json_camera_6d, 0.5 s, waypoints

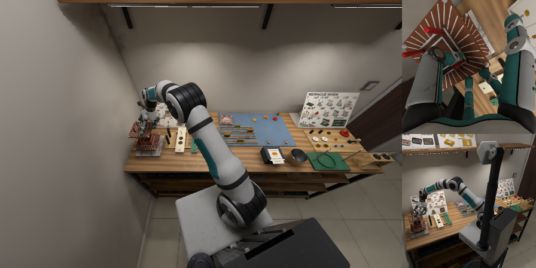R -347 -61 908, -30 59 75, 95 19 23, 43, tips 0 -31 146, 90 -29 145, 17 23 145, -17 23 145, -89 -29 145. Base. Camera 1761, 0 -62 -78
{"arm": {"position": [-0.347, -0.061, 0.908], "rotation": [0.007, -0.781, 0.625, 0.953, 0.194, 0.232], "gripper": 0.043, "thumb": [0.000, -0.031, 0.146], "index": [0.090, -0.029, 0.145], "middle": [0.017, 0.023, 0.145], "ring": [-0.017, 0.023, 0.145], "little": [-0.089, -0.029, 0.145]}, "base": [0.000, 0.000, 0.000]}

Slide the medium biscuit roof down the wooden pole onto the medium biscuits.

{"arm": {"position": [-0.346, -0.014, 0.969], "rotation": [0.007, -0.780, 0.625, 0.952, 0.196, 0.234], "gripper": 0.028, "thumb": [0.000, -0.006, 0.133], "index": [0.090, -0.029, 0.145], "middle": [0.016, 0.005, 0.138], "ring": [-0.015, 0.005, 0.138], "little": [-0.089, -0.029, 0.145]}, "base": [0.000, 0.000, 0.000]}
